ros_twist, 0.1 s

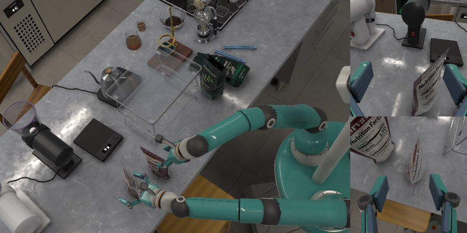R 688 -83 250, 53 -27 -81, -45 -89 0, 60. L 837 10 243, 81 -52 -26, -54 -84 0, 96. Camera 610 506 1572, 1 -50 -87, -99 12 -8

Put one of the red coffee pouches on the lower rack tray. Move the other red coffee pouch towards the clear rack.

right_twist: {linear: {x: 0.028, y: -0.026, z: -0.052}, angular: {x: 0.00, y: 0.00, z: 0.00}}
right_gripper: {position: 0.060}
left_twist: {linear: {x: 0.010, y: -0.040, z: -0.049}, angular: {x: 0.00, y: 0.00, z: 0.00}}
left_gripper: {position: 0.096}
